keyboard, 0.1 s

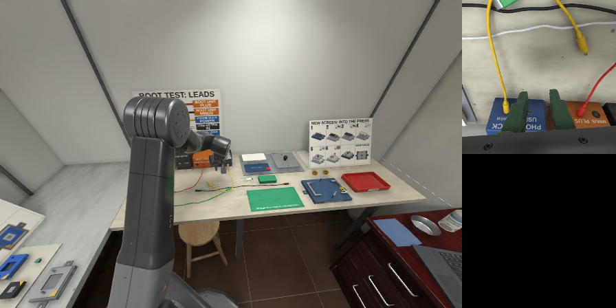R -66 582 653, -11 92 37, -96 0 -29, 27. Base. Camera 666, 0 60 80, 100 0 0

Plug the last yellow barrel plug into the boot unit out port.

> a9 f2 s14 q1
